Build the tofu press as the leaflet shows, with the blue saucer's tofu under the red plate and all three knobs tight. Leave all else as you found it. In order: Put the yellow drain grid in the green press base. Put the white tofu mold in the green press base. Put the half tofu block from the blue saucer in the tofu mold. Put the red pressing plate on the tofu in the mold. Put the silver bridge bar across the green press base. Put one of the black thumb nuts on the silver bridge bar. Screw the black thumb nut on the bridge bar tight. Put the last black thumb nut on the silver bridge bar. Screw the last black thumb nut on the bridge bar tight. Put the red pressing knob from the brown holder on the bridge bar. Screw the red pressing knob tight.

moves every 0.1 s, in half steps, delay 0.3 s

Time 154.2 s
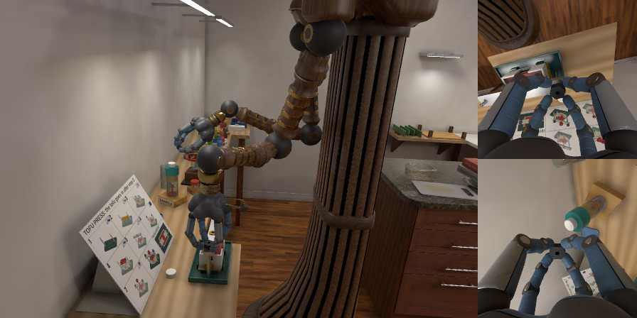C518 R437614628423562486539528412028t500477678i523500678m500525678r476500678e591599650 L481649487500600501564501423040t500530679i529500679m499470679r470500679e535587575

L502500502500394498500
L502498502500394500500
L502498500498394500500
L504500500498396498500
L502498500500396498500e414420506
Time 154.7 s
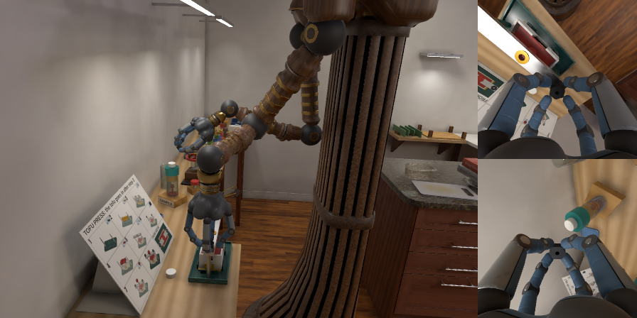C518 R437614628423562486539528412028t500477678i523500678m500525678r476500678e591599650 L481649487500600501599500515042t500531679i530500679m500469679r469500679e511570586

L502498500500394500500
L502498500498394500500
L502500500498394498500
L502498500500394498500e425416474
L502498500500394500500
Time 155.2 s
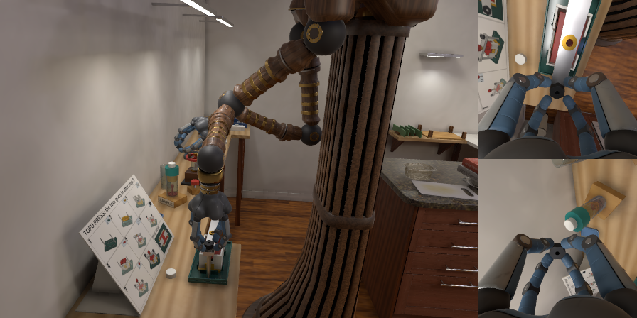C518 R437614628423562486539528412028t500477678i523500678m500525678r476500678e591599650 L481649487499600501540500592042t500531679i530500679m500469679r469500679e489549586

L502498500500394500500
L502498500500394500500
Rt500507496i491500496 L502498500500394498500e444420451
L504498500500396498500
L502498500500396500500e453424440
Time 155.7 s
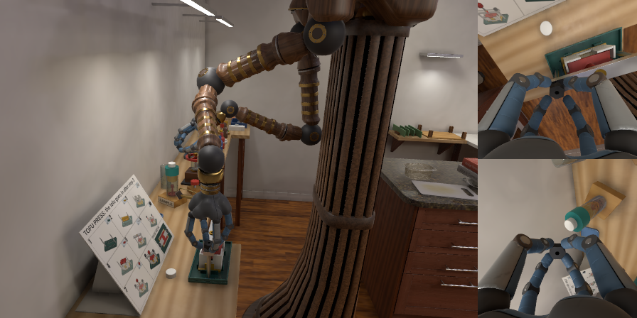C518 R437614628423562486539528412028t500477678i523500678m500525678r476500678e591599650 L481649487499600500435499576042t500531679i530500679m500469679r469500679e470528577

L502498500498394500500
L502498500500394498500
L502498500500396498500
L502498500500400500500e474436417
L502498500500404500500e483452439
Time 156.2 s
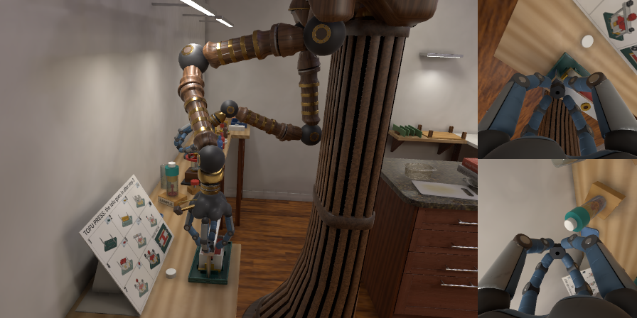C518 R437614628423562486539528412028t500477678i523500678m500525678r476500678e591599650 L481649487500600500401500486042t500531679i530500679m500469679r469500679e458507559

L502498500500408500500e493478472
L502498502500410500500e498494492
L502498504500408500500e500500498
L502498502500408500500e500500498
L502498502500416500500e500498500
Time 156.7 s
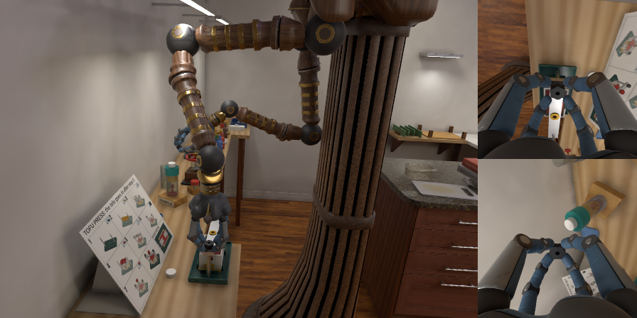C518 R437614628423562486539528412028t500477678i523500678m500525678r476500678e591599650 L481649487500600500444500417042t500531679i530500679m500469679r469500679e454498547

L504498500500450500500e500500498
hold
hold
L502498502
hold
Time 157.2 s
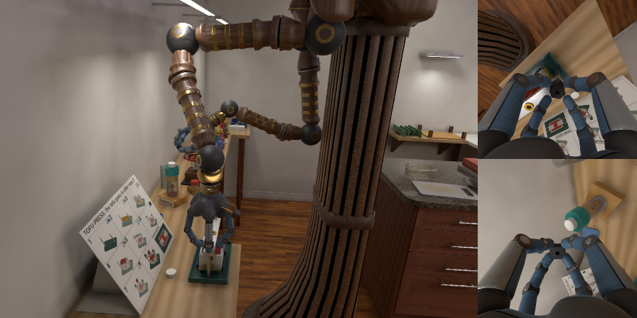C518 R437614628423562486539528412028t500477678i523500678m500525678r476500678e591599650 L481649487500600500507500400042t500531679i530500679m500469679r469500679e454498547

hold
hold
L502500502
hold
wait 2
Lt500494500i495500500m500506500r506500500
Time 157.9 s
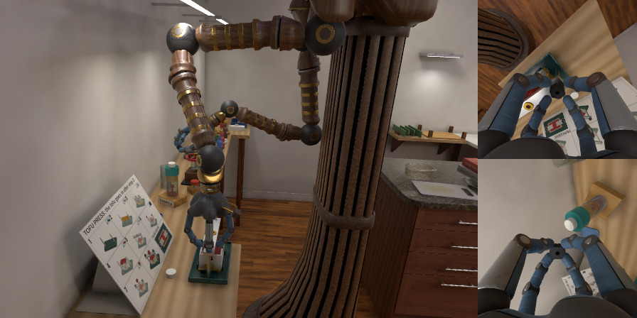C518 R437614628423562486539528412028t500477678i523500678m500525678r476500678e591599650 L481649487500600500506500400042t500531679i530500679m500469679r469500679e454498547

Lt500489500i490500500m500511500r511500500
Lt500498499i496500499m500504499r504500499
Lt500496497i492500496m500507496r507500496
Lt500493496i490500494m500510494r511500494
Lr510500495
Rt500506497i491501495m500489495 L504496502500528500500t500494497m500508496
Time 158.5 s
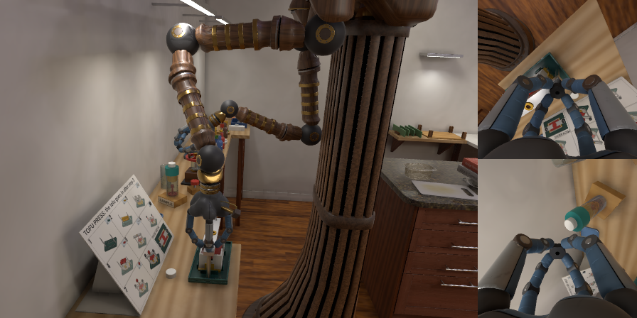C518 R437614628423562486539528412028t500477678i523500678m500525678r476500678e591599650 L481649487500600500506500400030t500525678i524500678m500475678r475500678e454498547

L504496502500572500500
L502496502500598500500i491501496
L502496502500606500500
L504496502500608500500
L504496502500606502500
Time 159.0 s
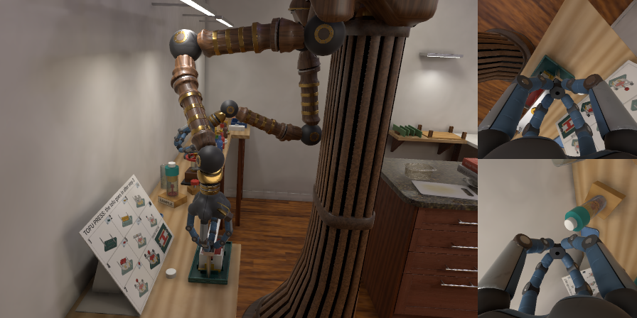C518 R437614628423562486539528412028t500477678i523500678m500525678r476500678e591599650 L481649487500600500462500408029t500525678i524500678m500476678r475500678e457505557

L502496502500606502500
L502496502500606500500
L502496502500606500500
L504496502500606502500
L504496502500606502500
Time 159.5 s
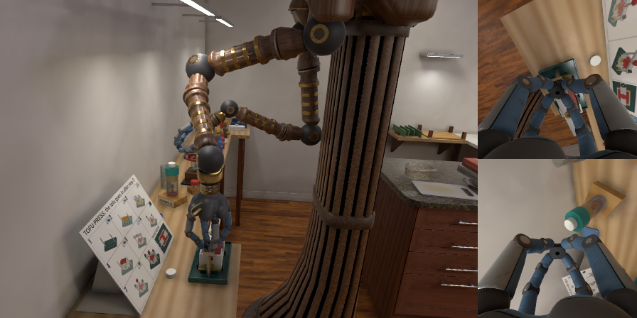C518 R437614628423562486539528412028t500477678i523500678m500525678r476500678e591599650 L481649487501600500401501484030t500525678i524500678m500476678r475500678e469526576

L504496502500606500500
L504496502502606500500
L504496502502606500500
L504496502502606502500
L504496502502606502500
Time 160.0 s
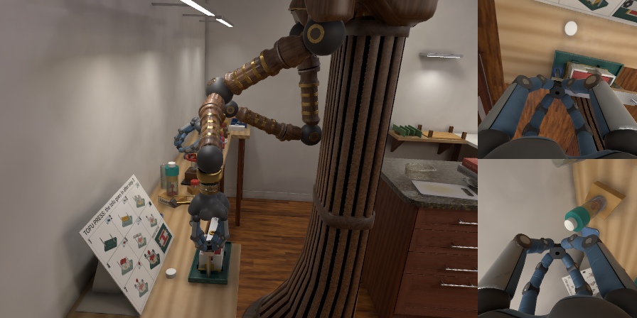C518 R437614628423562486539528412028t500477678i523500678m500525678r476500678e591599650 L481649487501600500434501575030t500525678i525500678m501476678r476500678e487547586

L504496502500606500500
L504496502500606500500i490502495m499509496r509501495
L504496502502606500500
L504496500502606500500
L504496500502606502500
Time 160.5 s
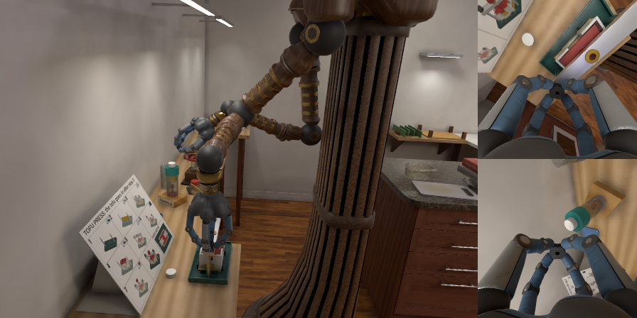C518 R437614628423562486539528412028t500477678i523500678m500525678r476500678e591599650 L481649487501600499529501596030t500524678i525499678m500475678r476500678e510568587

L504496502502606502500
L504496502502606500500
L504494500502606500500e585554438
L504494500502606500500
L504496500502606500500i492503496m501509496
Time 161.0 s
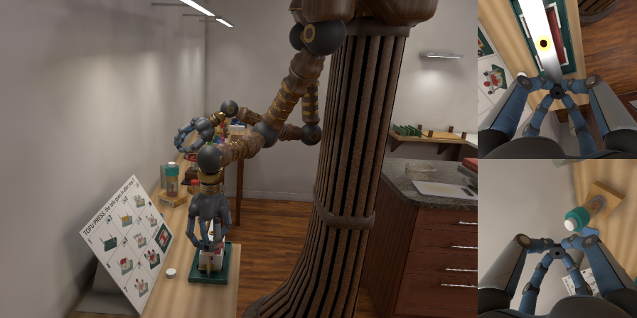C518 R437614628423562486539528412028t500477678i523500678m500525678r476500678e591599650 L481649488500600500599500516030t500524678i524499678m499475678r475500678e534586577

L504496500502606500500
L504494500502606500500
L504494500502606500500
L504494500500606502500e538516454
L504494500500604502500
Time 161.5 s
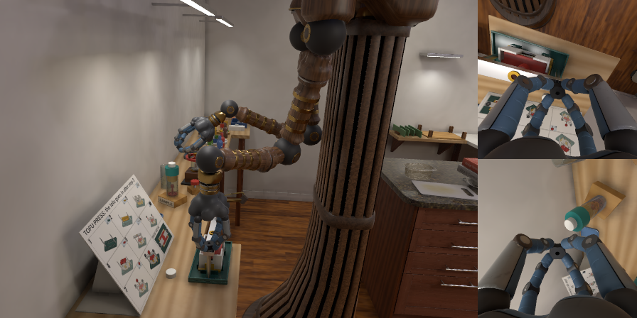C518 R437614628423562486539528412028t500477678i523500678m500525678r476500678e591599650 L481649488501600500573499431029t500525678i524500678m499476678r475501678e552595562

L502494500500602500500
L502494500500602500500
L502494502502600500500e517506471
Ri492500496m500488494 L502494500500580500500
L502494502500542500500
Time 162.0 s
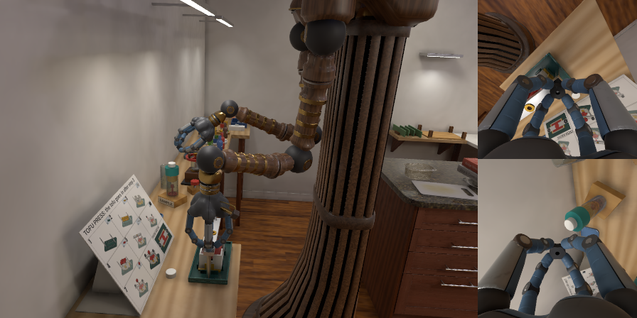C518 R437614628423562486539528412028t500477678i523500678m500525678r476500678e591599650 L481649487500600500482500402029t500525678i524501678m500476678r475501678e560598553

hold
hold
L502496502t500495497i493501496m500506497r508500496
Lt500498499i497500499m500502499r503500499
L502496502t500501500i501500500m500499500r499500500
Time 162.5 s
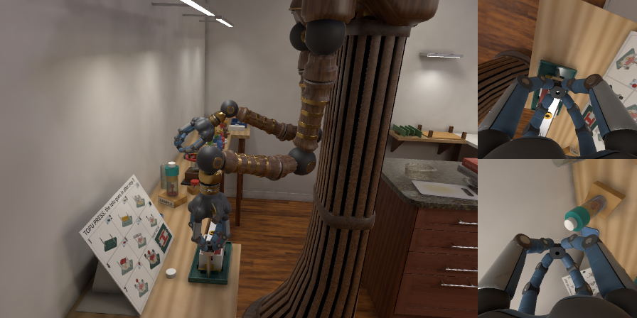C518 R437614628423562486539528412028t500477678i523500678m500525678r476500678e591599650 L481649487500600500448500415030t500525678i524501678m500476678r475501678e561599550

L502496502500496500500t500501500i501500500m500499500r499500500e494500508
L502498502500476500500t500502500i501500500m500498500r498500500e485498517
L502498502500456500500t500502500i502500500m500498500r497500500
L502498502500446500500r498500500
L502498500500436500500i502500500m500498500
L504500500500418500500t500501500i502500500m500497500r499500500e483494523
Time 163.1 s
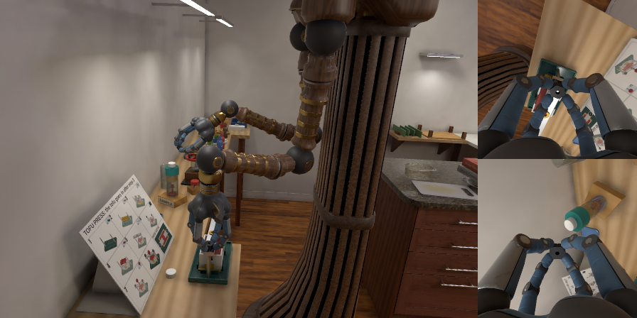C518 R437614628423562486539528412028t500477678i523500678m500525678r476500678e591599650 L481649488500600500468500405035t500528678i527501678m500473678r472501678e559598553

L502500502500402500500i502499500r498499500
L502498500498396500500t500502501m500498501r498499501
L502498500498396500500i502499501e460482544
L502498502500396500500
L502500502500396500500i501500500
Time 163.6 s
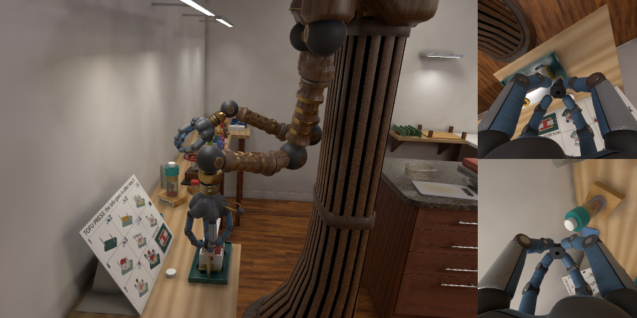C518 R437614628423562486539528412028t500477678i523500678m500525678r476500678e591599650 L481649488500600500542500409040t500530678i529500678m500470678r470500678e552596561

L502500500498398500500
L502498500498398500500
L502498500498396500500
L502498502498396500500
L502498502500396500500
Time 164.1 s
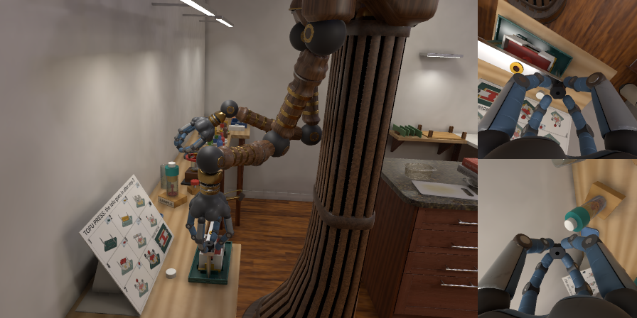C518 R437614628423562486539528412028t500477678i523500678m500525678r476500678e591599650 L481649488500600501599500486041t500531679i531500679m500470679r469500679e535587575

L502498500500400500500
L502498500498408498500e443456521
L504500500498414498500
L504500500500410500500
L502498500500402500500
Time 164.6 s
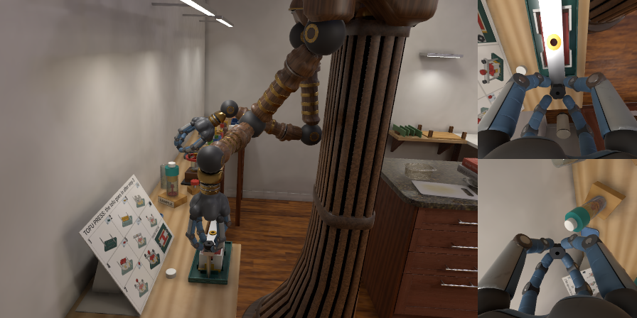C518 R437614628423562486539528412028t500477678i523500678m500525678r476500678e591599650 L480649488500600500569500573041t500531679i531500679m500470679r469500679e514572586

L502498500498398500500
Ri492501497r510500495 L502500500498398498500
L502498500500398500500
L502498500500396500500
L502498500500396498500
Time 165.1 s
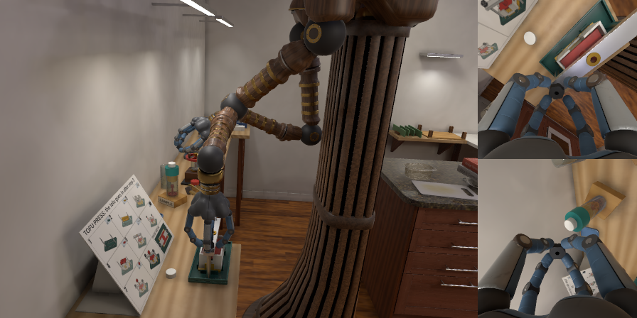C518 R437614628423562486539528412028t500477678i523500678m500525678r476500678e591599650 L481649488500600500483500599041t500531679i531500679m500470679r469500679e493554587

L502498500498396498500
L502498500498396500500
L502498500500396500500
L502498500500398500500
L502498500500398498500
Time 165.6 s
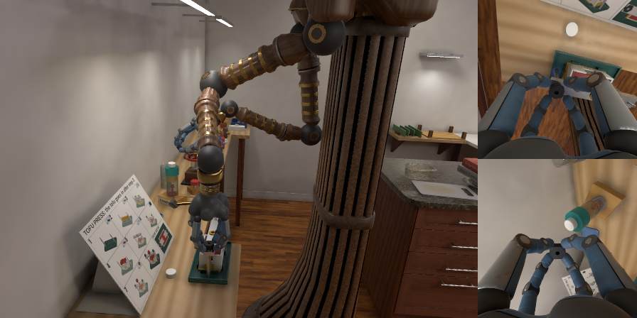C518 R437614628423562486539528412028t500477678i524500678m500525678r476500677e591599650 L481649488500600500408500539041t500531679i531500679m500470679r469500679e474532580

L502498500500396498500
L502498500500396500500
L502498500500396500500
L504498500500396498500
L504498500500400498500
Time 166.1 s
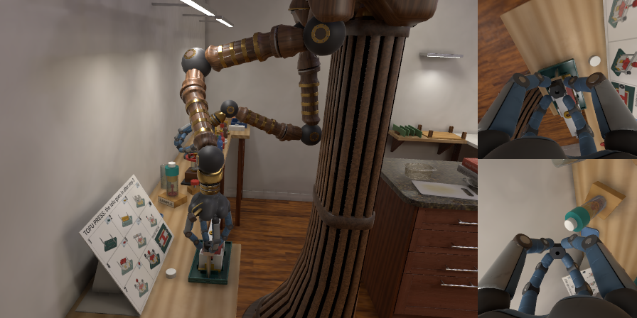C518 R437614628423562486539528412028t500477678i524500678m500525678r476500677e591599650 L481649488500600500423500436041t500531679i531500679m500470679r469500679e461513565

L502498502500406500500
L502498502500432500500e488464457
L502498500500470498500
hold
L502498502500500500500
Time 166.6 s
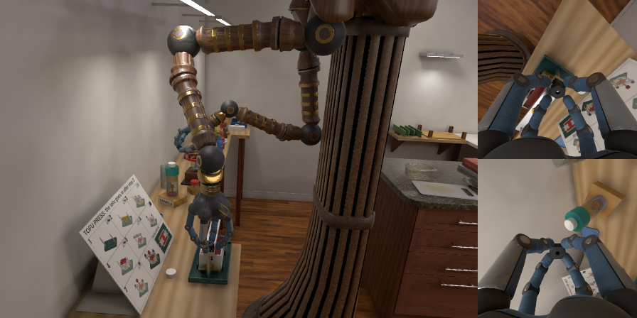C518 R437614628423562486539528412028t500477678i524500678m500525678r476500677e591599650 L481649487500600500489500401041t500531679i531500679m500470679r469500679e454498547

Rr509500496 L504498502
Lt500499500m500501500r501500500
Lt500493500i494500500m500506500r506500500
Lt500489500i489500500m500510500r511500500
Lt500497498i496500498m500505498r505500498
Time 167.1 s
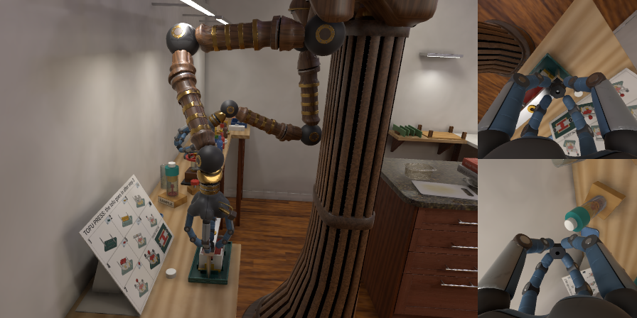C518 R437614628423562486539528412028t500477678i524500678m500525678r476500677e591599650 L481649488500600500492500400041t500531679i531500679m500470679r470500679e454498547

Lt500496496i494500496m500507495r507500495
Lt500493495i491500494m499510494r510501493
Li492500496m499509495
Ri491501495 L502496502500528500500r509500496
L502496502500572500500
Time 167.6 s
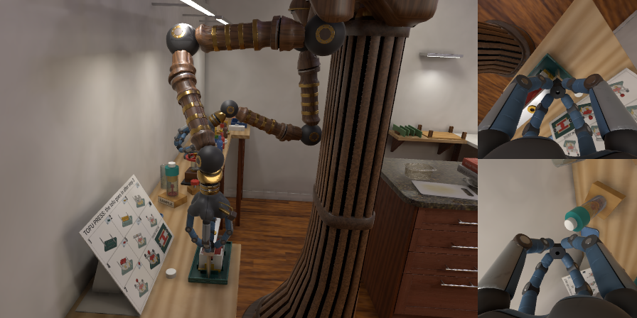C518 R437614628423562486539528412028t500477678i524500678m500525678r476500677e591599650 L481650488500600500492500400030t500526678i525500677m501476678r475500678e454498547

L502496502500600500500i493501497m500508496
L502496502500606502500i493502497
L502496502500606502500
L502496502500606502500
L502496502500606500500
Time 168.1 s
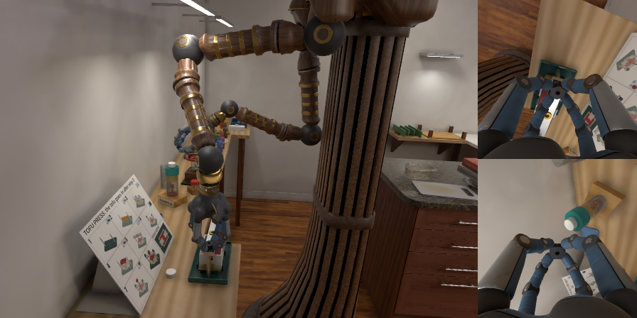C518 R437614628423562486539528412028t500477678i523500678m500525678r476500678e591599650 L481650487501600500433501426029t500525678i525499677m500476677r475500678e459510562

L502496502500606500500
L502496502500606502500
L502496502502606502500
L502496502502606502500
L502496504500606502500
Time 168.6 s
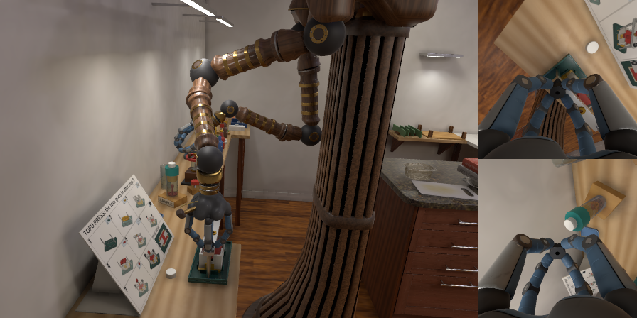C518 R437614628423562486539528412028t500477678i523500678m500525678r476500678e591599650 L481650487501600500402501518029t500525678i525499678m500476678r476500678e473530579

L502496504500606502500t500494497i492503496m500509496
L504496502500606500500
Ri492500496m501488494r509501496 L502496502500606500500
L502496502502606500500
L504496502502606500500
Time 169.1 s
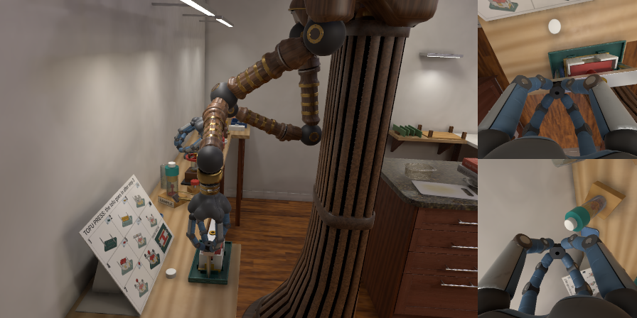C518 R437614628423562486539528412028t500477678i523500678m500525678r476500678e591599650 L481650487500600499464501593029t500524678i525499678m500475678r476500678e492552588

L504496502502606502500m502510495
L502496502502606502500
L502496502502606500500t500496498
L504496502502606500500
L502496502502606500500
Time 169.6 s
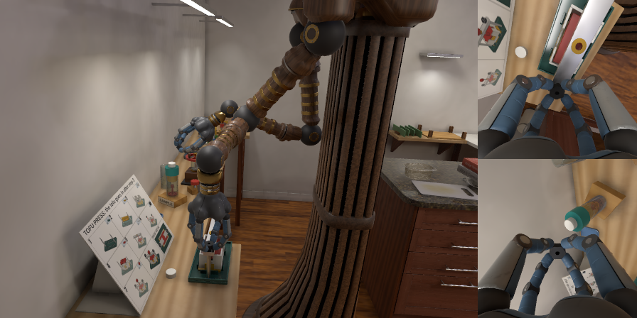C518 R437614628423562486539528412028t500477678i524500678m500525678r476500678e591599650 L481650487500600500560500580029t500524678i524500677m500475678r475500678e515573586

L502496502502606502500r510500495
L504496502502606502500
L504496502500606500500i494501497
L504496502500606500500
L504496502502606500500m503509496
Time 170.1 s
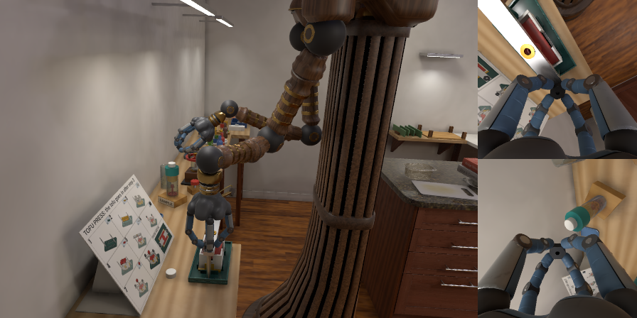C518 R437614628423562486539528412028t500477678i524500678m500525678r476500678e591599650 L481650487500600500600500491029t500524678i524501677m499476678r475500678e539589573

L502496502502606500500e553524440
Ri491501496m499488494r509500496 L504496502502604500500
L504496502502604500500
L504496502502604500500
L504496502502604502500e526510465
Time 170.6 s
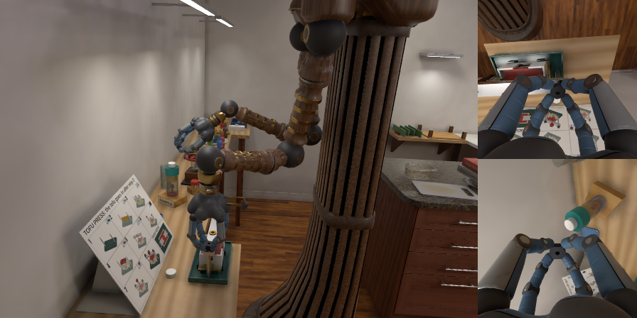C518 R437613628423562486539528412028t500477678i524500678m500525678r476500678e591599650 L480650488501600500546499411029t500525678i524501677m500477678r475501678e555597559

L504496502500602502500
L502494502500600500500
L502494500500580500500t500494497i493499497m501507496r509498495
L502496500500542500500
hold
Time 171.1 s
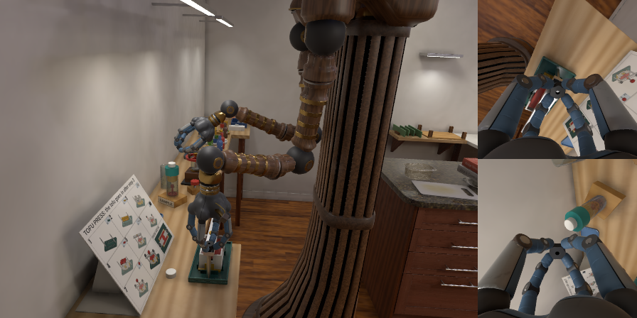C518 R437614628423562486539528412028t500477678i524500678m500525678r476500678e591599650 L481650488500600500451500413029t500525678i525502677m501477678r476501678e561599551

Lt500495498i494499497m500506497r506500497
Lt500497499i496499498m500505498r504500498
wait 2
L504494502
hold
Lt500496498i495499498r506500497
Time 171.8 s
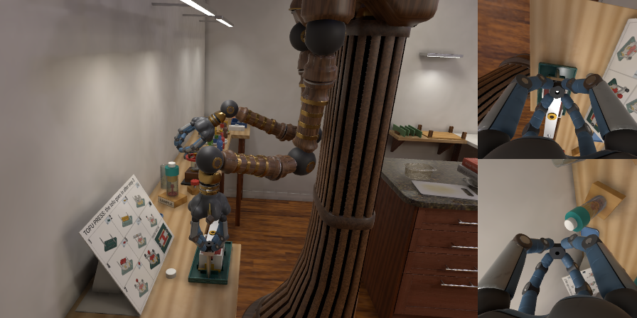C518 R437614628423562486539528412028t500477678i524500678m500525678r476500678e591599650 L481649488500600500436500423030t500525678i525501678m501476678r476500678e561599550

Lt500495497i494499497m500507496r507500496
hold
Lt500496498m500506497r506500497
Lt500498499i498500499m500502499r502500499
Lt500501500i501500500m500499500r499500500
L502496502t500501500i502500500m500498500r499500500
L502496500500496500500t500502500i502500500m500498500r498500500
L502498500500478500500t500502500i502500500m500497500r497500500e487496513
L502500500500456500500t500502500
L502500502500444500500m500497500
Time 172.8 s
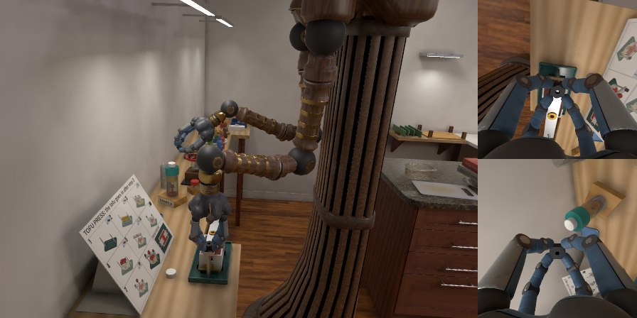C518 R437614628423562486539528412028t500477678i524500678m500525678r476500678e591599650 L481649488500600500436500423033t500527678i527501678m501475678r474500678e561599550

L502498500500436502500t500501501i501499501m499498501r498500501
L504498500500416502500t500501500i502499501m499498501r498500501e483494521
L504498502500400500500t500501500
L502498500500394500500t500501500m500499500
L502500500500392500500
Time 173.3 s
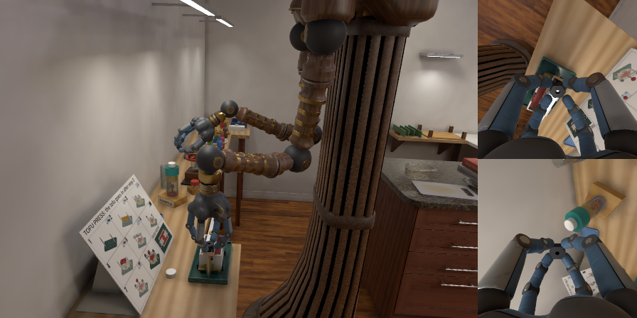C518 R437614628423562486539528412028t500477678i524500678m500525678r476500678e591599650 L481649488500600500490500401039t500530679i529501678m500471678r471500678e556597557

L502500502500392500500r499500500e450478548
L502498502498392500500
L502498500498394498500
L502498500500394500500
L502500500500392500500
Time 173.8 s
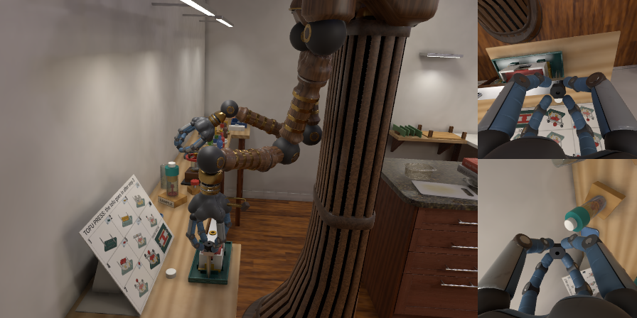C518 R437614628423562486539528412028t500477678i524500678m500525678r476500678e591599650 L481649488500600501573501432041t500530679i530500679m500470679r470500679e544592569

L502498502498392500500
L502498500498394498500
L502498500498396498500
L502500500498404500500e437450523
L504500502500412500500
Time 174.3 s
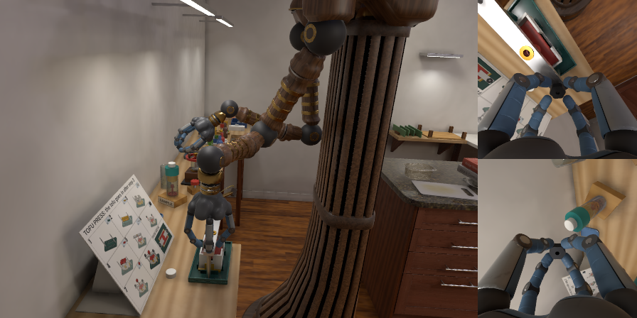C518 R437614628423562486539528412028t500477678i524500678m500525678r476500678e591599650 L481649488500600501596500527041t500530679i530500679m500470679r469500679e521577583

L504498500500408500500
L502498500500400500500
L502498500498394498500
L502498500498392498500
L502498502500394500500
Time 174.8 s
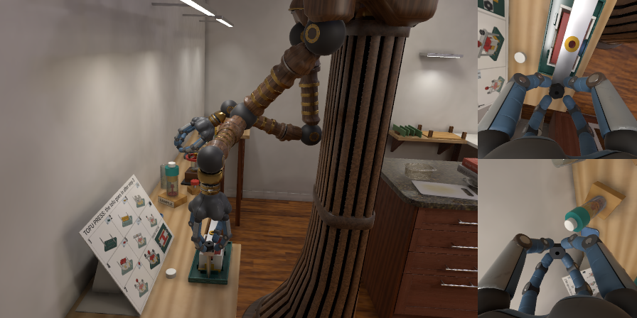C518 R437614628423562486539528412028t500477678i524500678m500525678r476500678e591599650 L481649488499600501536500593041t500530679i530500679m500470679r469500679e500561587

L502498500500394500500
L502498500500392498500
L502498500500392498500
L502498500498394500500
L502498500498394500500
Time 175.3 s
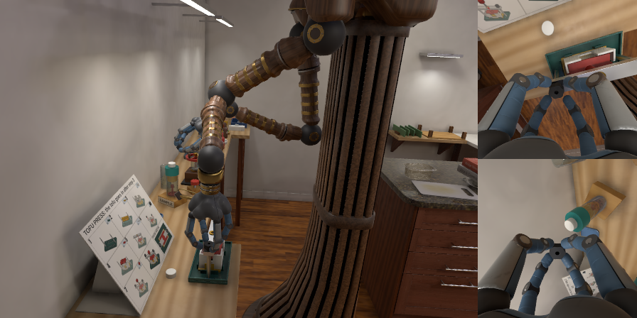C518 R437614628423562486539528412028t500477678i524500678m500525678r476500678e591599650 L481649488500600500439499579041t500530679i530500679m500470679r469500679e479539583

L504498500500392498500
L502498500500392498500
L502500500500394500500
L502498500500394500500e458424426
L502498500500392498500
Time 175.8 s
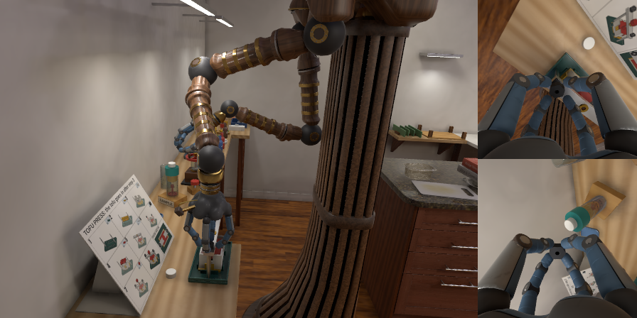C518 R437614628423562486539528412028t500477678i524500678m500525678r476500678e591599650 L481649488500600500402500479041t500530679i530500679m500470679r469500679e464518570

L502498500500392498500
L502498500500398500500e477440429
L502498502500404500500e488464455
L504498502500424500500e497488488
Ri492500497m500488494 L502498502500462500500
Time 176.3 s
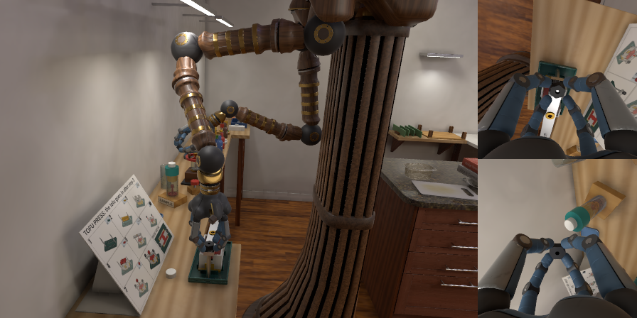C518 R437614628423562486539528412028t500477678i524500678m500525678r476500678e591599650 L481649487500600500458500409041t500530679i530500679m500470679r469500679e455499549

L502498502
hold
hold
hold
hold
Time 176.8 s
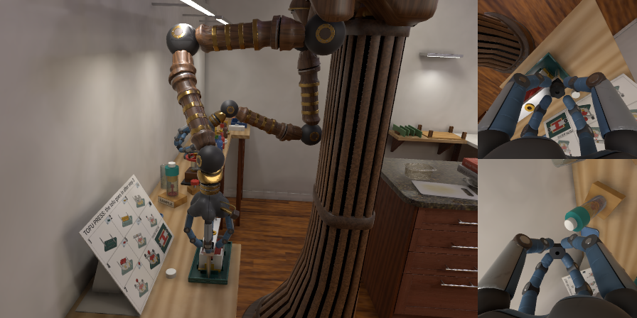C518 R437614628423562486539528412028t500477678i524500678m500525678r476500678e591599650 L481649488500600500501500400041t500530679i530500679m500470679r469500679e454498547

L504500500
hold
L502500502
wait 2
Lt500498500i498500500m500502500r502500500
Lt500492500i493500500m500507500r507500500
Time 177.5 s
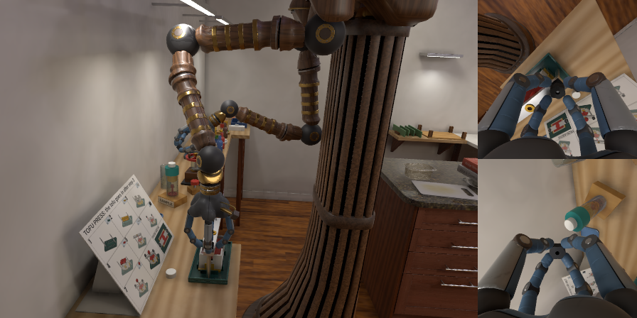C518 R437614628423562486539528412028t500477678i524500678m500525678r476500678e591599650 L481650488500600500500500400041t500530679i530500679m500470679r469500679e454498547

Lt500489500i489500500m500511500r511500500
Lt500497499i494500498m500505498r505500498
Lt500493495i489500494m500510494r511500494
Lt500487491i482500488m500518488r519500488
L502498500500504500500t500486492i480500488m500519489r520500488
L502496500500540500500i481500489
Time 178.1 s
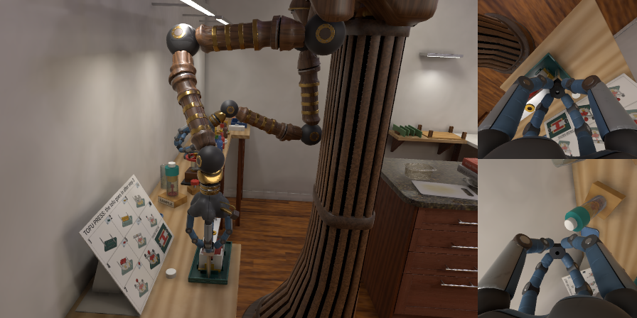C518 R437614628423562486539528412028t500477678i524500678m500525678r476500678e591599650 L481650487500600500501500400029t500525678i524500678m500476678r475500678e454498547

L502496502500580500500
L504496502500598500500
L502496502500602500500
Rt501506498i491501496 L502496502500602500500
L504496502500602502500
